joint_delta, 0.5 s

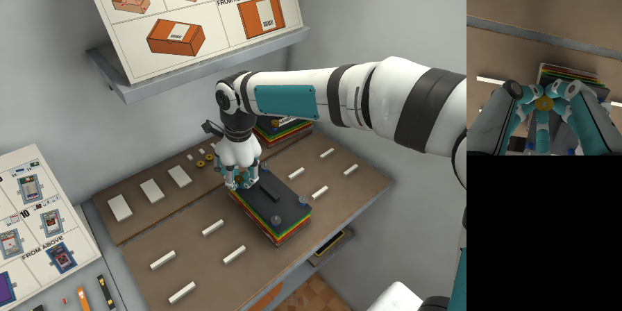R joints -3 11 104 0 66 135, 549 26 108, 0 0 -100, -67 -75 0, 19, tips 0 -16 147, 15 -5 146, 9 15 146, -13 13 147, -17 -6 146. Torso joints 534. Base. Camera 186 309 648, 57 -42 -70, -60 -80 -1

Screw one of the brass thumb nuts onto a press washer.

R499501498496502791503t500498500i501500500m502501500r500501500l498500500 B500500500
